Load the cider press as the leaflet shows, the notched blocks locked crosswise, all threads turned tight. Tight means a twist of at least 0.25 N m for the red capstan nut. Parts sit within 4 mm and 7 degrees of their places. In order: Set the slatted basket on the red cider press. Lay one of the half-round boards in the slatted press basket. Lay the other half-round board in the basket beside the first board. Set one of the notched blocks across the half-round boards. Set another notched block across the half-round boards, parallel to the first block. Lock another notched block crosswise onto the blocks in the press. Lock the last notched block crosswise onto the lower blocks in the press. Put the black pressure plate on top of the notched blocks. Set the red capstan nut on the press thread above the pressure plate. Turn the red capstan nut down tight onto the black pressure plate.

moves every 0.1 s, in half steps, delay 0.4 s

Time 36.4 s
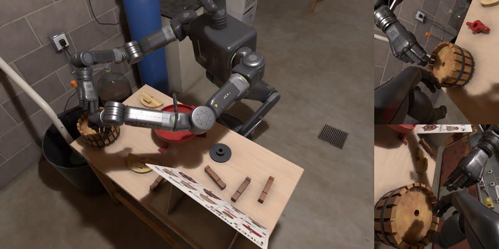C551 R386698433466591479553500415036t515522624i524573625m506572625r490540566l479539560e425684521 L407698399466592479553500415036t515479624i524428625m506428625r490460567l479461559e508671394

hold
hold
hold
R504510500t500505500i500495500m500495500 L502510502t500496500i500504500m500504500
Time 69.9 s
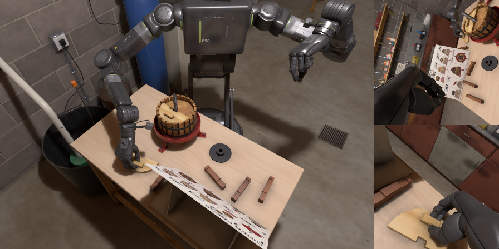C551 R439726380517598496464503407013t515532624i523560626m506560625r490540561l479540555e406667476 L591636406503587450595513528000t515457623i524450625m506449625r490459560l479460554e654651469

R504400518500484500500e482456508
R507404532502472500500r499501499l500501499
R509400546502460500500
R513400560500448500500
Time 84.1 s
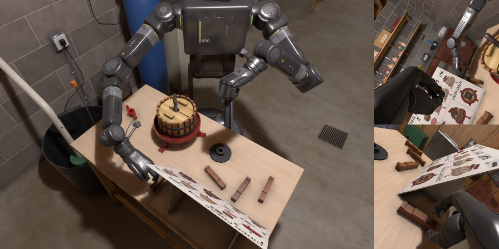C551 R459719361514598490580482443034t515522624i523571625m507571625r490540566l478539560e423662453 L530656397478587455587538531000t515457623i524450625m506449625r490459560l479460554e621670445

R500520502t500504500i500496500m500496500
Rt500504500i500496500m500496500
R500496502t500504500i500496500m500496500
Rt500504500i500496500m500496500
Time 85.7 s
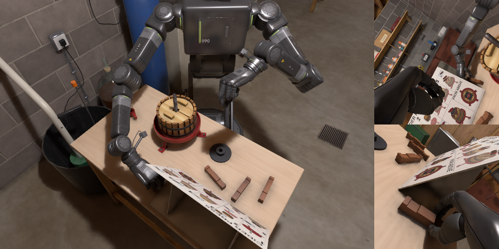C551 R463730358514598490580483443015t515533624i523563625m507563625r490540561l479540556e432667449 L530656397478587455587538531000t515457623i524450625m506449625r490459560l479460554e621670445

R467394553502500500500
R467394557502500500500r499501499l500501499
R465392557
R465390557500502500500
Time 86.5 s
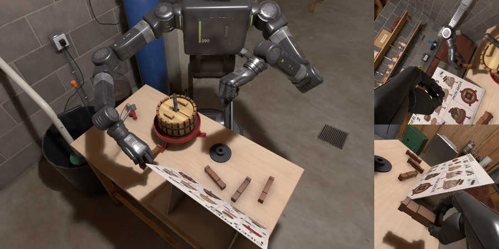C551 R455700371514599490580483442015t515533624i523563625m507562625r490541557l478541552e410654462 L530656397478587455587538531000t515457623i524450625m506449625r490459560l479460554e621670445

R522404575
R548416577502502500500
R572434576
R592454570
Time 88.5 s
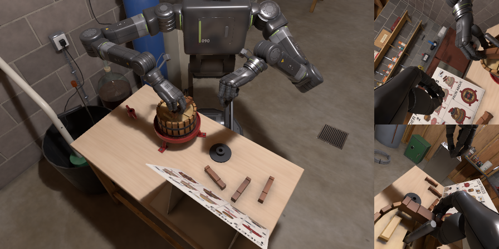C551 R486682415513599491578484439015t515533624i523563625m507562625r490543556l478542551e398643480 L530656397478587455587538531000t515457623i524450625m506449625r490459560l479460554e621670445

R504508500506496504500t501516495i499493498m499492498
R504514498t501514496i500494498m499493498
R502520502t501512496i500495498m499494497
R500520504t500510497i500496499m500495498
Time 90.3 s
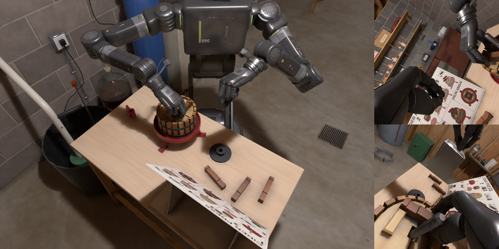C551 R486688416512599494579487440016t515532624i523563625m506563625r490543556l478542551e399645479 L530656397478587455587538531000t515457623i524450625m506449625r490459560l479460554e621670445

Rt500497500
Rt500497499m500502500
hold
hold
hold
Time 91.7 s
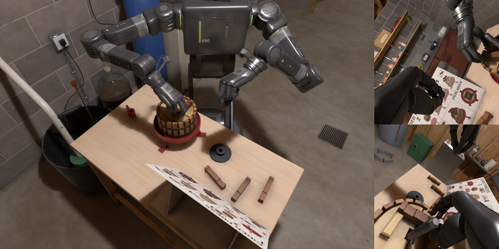C551 R486682416512599494579487440027t515526624i524567625m506568625r490543556l478542551e399643478 L530656397478587455587538531000t515457623i524450625m506449625r490459560l479460554e621670445

R502438502r500498503l500500502
R502458502r500499503
R502478500
Rr500501501l501500501
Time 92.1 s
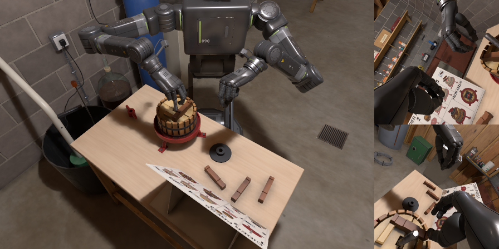C551 R486665416512599494579487440028t515525625i524568625m506568625r490541561l478540556e399637476 L530656397478587455587538531000t515457623i524450625m506449625r490459560l479460554e621670445

Rr500501501
Rr500501501
Rr500500501l500499501
Rr500500501 B499502497
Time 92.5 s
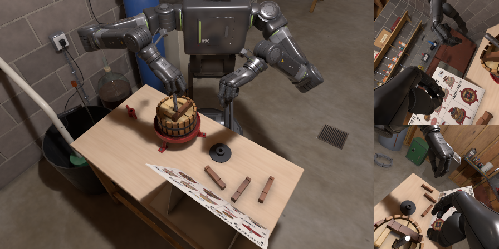C551 R486656416512599494579487440028t515525625i523568625m506568625r490539564l478540558e400635474 L530656397478587455587538531000t515457623i524450625m506449625r490459560l479460554e621670445

B497507488
B493514475
B489522461
R508494506 B486529449
B484535440
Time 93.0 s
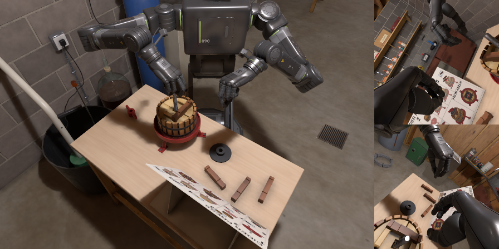C551 R486656415512599494579487440028t515525625i523568625m506568625r490540566l479539560e400635475 L530656397478587455587538530000t515457623i524450625m506449625r490459560l479460554e621670445

B483539433
B482542428
B481544425
B481545423
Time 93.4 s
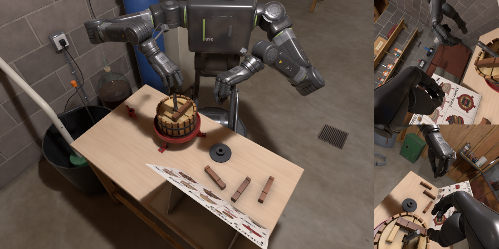C551 R484656425511599493572487432028t515525625i523568625m506568625r490540566l478539560e405635492 L526656402473587458590538521000t515457623i524450625m506449625r490459560l479460554e622670439

B482543426
B482540430
B484537437
B486531446
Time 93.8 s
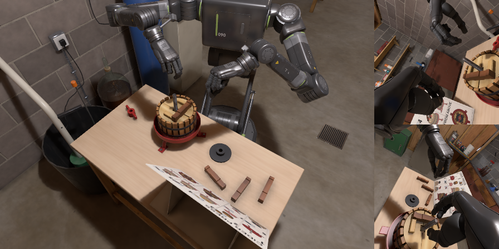C551 R483656443510599491556487418028t515525625i523568625m506568625r490540566l478539560e421635525 L519656411465587464593538501000t515457623i524450625m506449625r490459560l479460554e621670428

B489524458
B492517470
B495510483
hold
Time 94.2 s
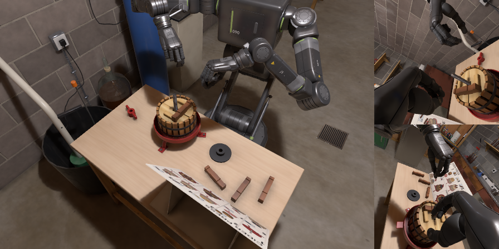C551 R487655460507599489538487408028t515525625i523568625m506568625r490540566l478539560e443635554 L516656422458587472591538482000t515457623i524450625m506449625r490459560l479460554e618670417

hold
hold
hold
hold
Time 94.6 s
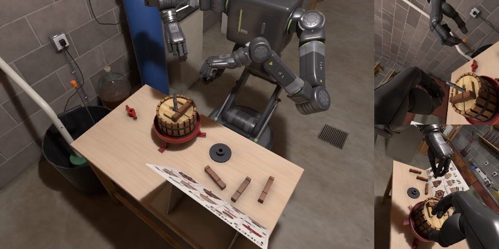C551 R490655468506599488529487405028t515525625i523568625m506568625r490540566l478539560e455635566 L515656427456586476589538473000t515457623i524450625m506449625r490459560l479460554e615670412

hold
R490498500498498504500 L512506490498500500500t501500500i500501500m500500499l500500501
R472498497496498510500 L523518479496502498500t501508501i501493501m501492501r500500502l500500502
R448498495494496518500 L539534461494504494500t500518501i501485501m500484501r500501505l500501504
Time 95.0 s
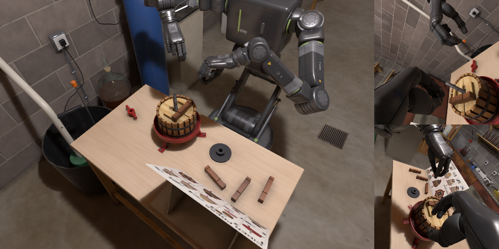C551 R489656468507599488529487405028t515525625i523568625m506568625r490540566l478539560e455635566 L514656427456587476589538473000t515457623i524450625m506449625r490459560l479460554e615670412

R428498494491492524500 L551548447492506492500t500520501i500482501m500483501
R412498492487490528500 L562558435490506492500i500486500m500486500l501501503
R402500492485490532500 L566562430490506490500i499491499r500500502
R394500491485490534500 L570564426490506490500
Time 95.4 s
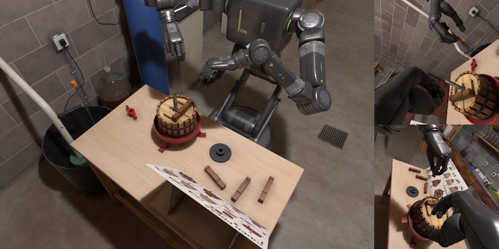C551 R487656468504599487530487405028t515525625i523568625m506568625r490540566l478539560e455635567 L516658425456587476589537472000t515459623i525448626m506447625r490459561l478460555e618670412

R394500491485490534500 L568564428490506490500i499498499
R404500492485492530500 L568566428490506490500
R418500494485492526500 L568564428490506490500
R440500497490494520500 L568564426490508490500
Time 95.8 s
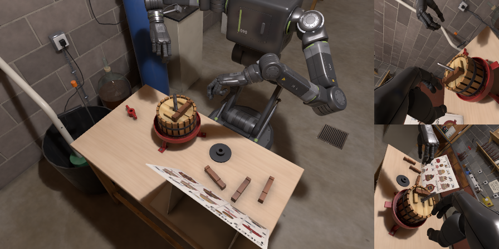C551 R469655466487597479538485409028t515525625i523568625m506568625r490540566l478539560e455636570 L528669413461587472590530467034t515478624i525430626m506428625r491460565l479461559e634672413

R460498497494496514500 L568564426490508490500
R482498498 L568566428492508492500
L570566428492508492500
L570566426492508490500
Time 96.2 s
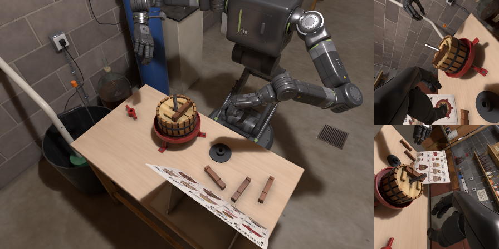C551 R448656463469590468547485413028t515525625i523568625m506568625r490540566l478539560e456638572 L541682398465588468590521461036t515479624i524428625m506427625r491460566l479461560e649671416

L568564426492508490500
L566564428492508490500
L566564430492510492500
L562558433494508492500
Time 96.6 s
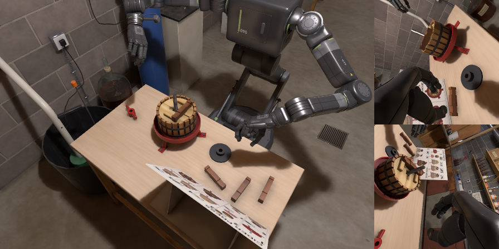C551 R443656463465587465549486414028t515525625i523568625m506568625r490540566l478539560e456639572 L555696383469588465588513455036t515479624i524428625m506427625r491460566l479461560e657670420

L555552439494508492500
L541538455
L527526471496504496500
L514510486
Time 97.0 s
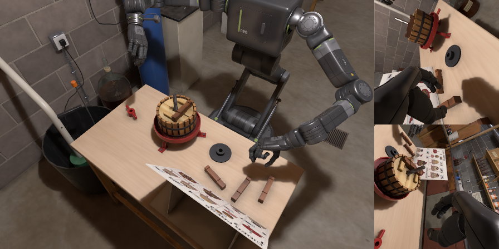C551 R443656463465587465549486414028t515525625i523568625m506568625r490540566l478539560e456639572 L568709367472588462586505449036t515479624i524428625m506427625r491460566l479461560e659671421

hold
hold
hold
hold
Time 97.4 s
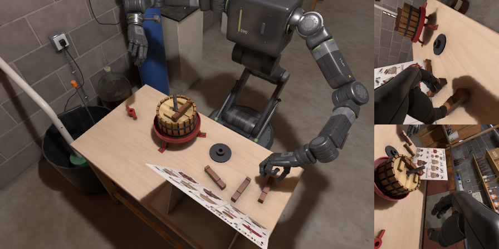C551 R443656463465587465549486414028t515525625i523568625m506568625r490540566l478539560e456639572 L577718357474588461584501446036t515479624i524428625m506427625r491460566l479461560e656673420

R500498502
R500498504 L500498502
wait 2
L500496502
hold
L500500502
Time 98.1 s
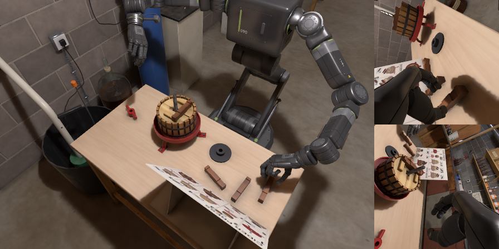C551 R443656463465587465549486414028t515525625i523568625m506568625r490540566l478539560e456639572 L578719357474588461584500445036t515479624i524428625m506427625r491460566l479461560e655673420

L500512502t500495499i500502499m500503499r499500499
L498526504t500498500i500501500m500502500r499500500
L498536504t500495499i500502500m500502499r500500499
L500540502t499500501i500500501m500501501r500500501
L500536502t499497500i500504500m500504500
L500528502i500504500
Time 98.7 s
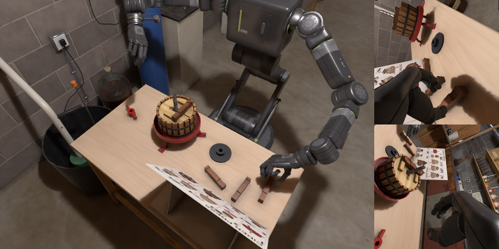C551 R443656463465587465549486414028t515525625i523568625m506568625r490540566l478539560e456639572 L578720357474588460584500445035t515478624i524429625m506428625r490460566l479461560e655673420

L502516502t500496500i500505500m500505500
Lt500496500i500505500m500505500
Li500505500m500505500
L500496502t500496500i500505500m500505500
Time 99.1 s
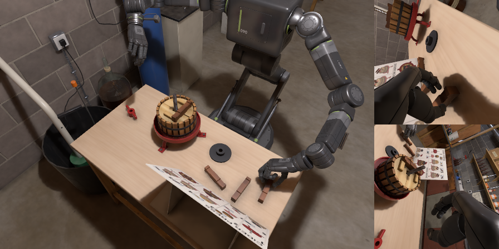C551 R443656463465587465549486414028t515525625i523568625m506568625r490540566l478539560e456639572 L577728357474588461584500445030t515475624i524430625m506431625r490460566l479461560e653677421

Lt500501500i500505500m500505500
Lt501497499i500502499m500502499r500500499
Lt501487496i499505498m500504497r500500497l500499498
Lt502477493i498507497m500507496l500500497
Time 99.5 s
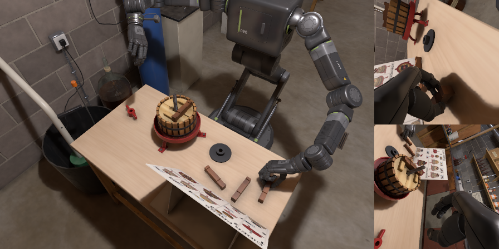C551 R443656463465587465549486414028t515525625i523568625m506568625r490540566l479539560e456639572 L577730357474588460584500445019t515471624i524437625m506437625r490460567l479461560e653678422

Lt502477492i498509497m499509496r500500497
Li498511497m499510496r500500497l501500497
Lt502479493r500500497
L500488500i499512496r500500497l501499498
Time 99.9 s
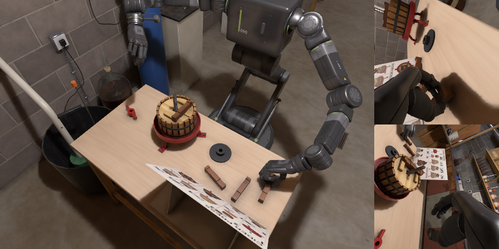C551 R443656463465587465549486414028t515525625i523568625m506568625r490540566l478539560e456639572 L577730357474588461584500445017t515471624i524439625m506439625r490460565l479461559e653678422

L500472500r500500497l500499498
L502448500
L502426502r500499497l500500498
L500408502e518462486
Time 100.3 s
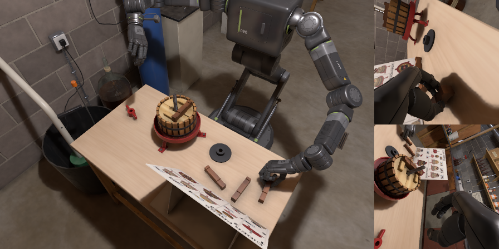C551 R443656463465587465549486414028t515525625i523568625m506568625r490540566l478539560e456639572 L577730357474588461584500445015t515468624i523439626m506439625r490460562l479461555e653678422

R500498502498500500500 L498404504i498510496l500499498e516460486
L494404508
L486406514r500499499
L475406521
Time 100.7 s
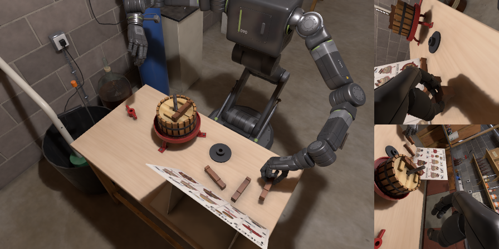C551 R443656463465587465549486414028t515525625i523568625m506568625r490540566l479539560e456639572 L577721357474588460584500446015t515469624i524439625m506439625r490460559l479460553e655674421

L463406533
L451410545500502500500r499498499
L439414553
L431418558500502502500
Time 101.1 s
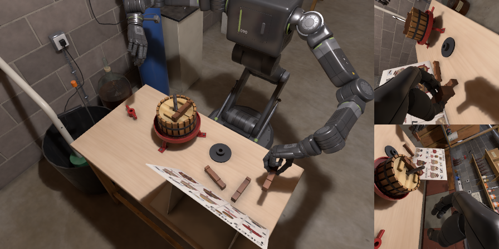C551 R442656463465587465549485414028t515525625i523568625m506568625r490540566l478539560e456639572 L576702358475588460584500446015t515469624i524439625m506439625r490459557l478459551e657667418

L426420562500502502500
L426424564
R502496502 L426424564500502500500e445478477
L428424564500504500500
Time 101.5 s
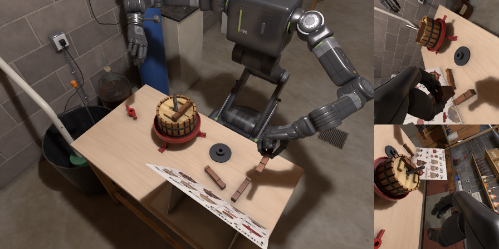C551 R442656463465587465549485414028t515525625i523568625m506568625r490540566l478539560e456639572 L566684366474588461583500445015t515469624i524439625m506439625r490457556l478459551e654663415

L426422562
L426422562
L426424562500502502500
L426426564
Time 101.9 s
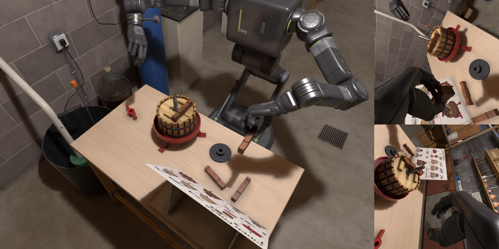C551 R442656463465587465549485414028t515525625i523568625m506568625r490540566l479539560e456639572 L551669379474588461583500444015t515469624i524439625m506439625r490457556l478459551e644660410

L424430566
L420438568500502500500
L416450574500504500500
L414468576
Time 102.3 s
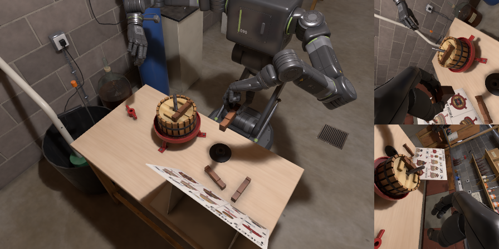C551 R442656463465587465549485414028t515525625i523568625m506568625r490540566l478539560e456639572 L536654391473588461582500443015t515469624i524439625m506439625r490457556l478459551e628654406

L412486578500502502500
L412508576500502502500
L414526574500504502500
L418542572t504479492i497511496
